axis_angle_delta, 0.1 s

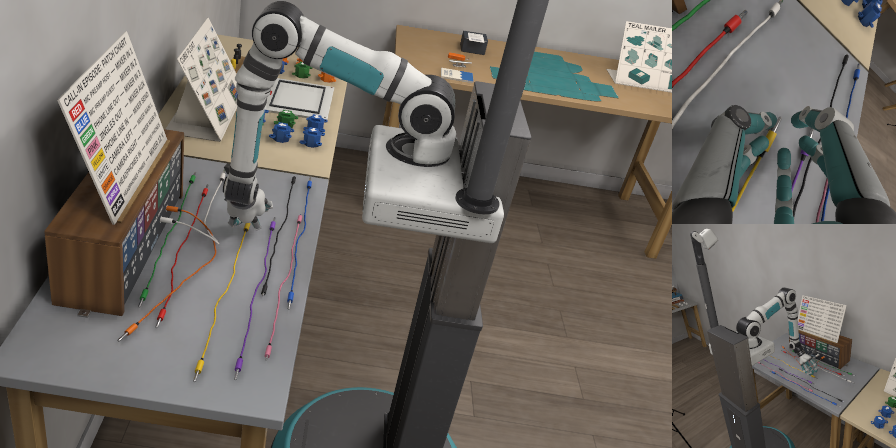R 456 -199 56, 0 -70 -71, -95 22 -22, 39, tips 0 -28 147, 26 -8 147, 16 22 147, -16 22 146, -27 -9 146. Camera 221 1493 1169, 0 -84 -55, -99 -8 13

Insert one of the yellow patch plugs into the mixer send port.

position: 0.1 0.0 -1.5; rotation: -0.66 -0.72 0.22 0.2; gripper: 3.9; thumb: 0.0 0.0 0.0; index: 0.0 0.0 0.0; middle: 0.0 0.0 -0.1; ring: 0.0 0.0 0.0; little: 0.0 0.0 0.0
